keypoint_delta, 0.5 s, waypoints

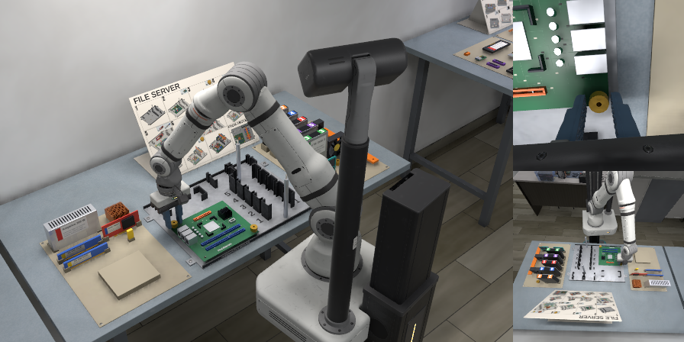R -264 1175 1342, 0 100 0, -78 0 -63, 28. Base. Camera 1208, -1 59 80, 100 1 0

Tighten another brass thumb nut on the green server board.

R499500500500499469501499531 B500500500
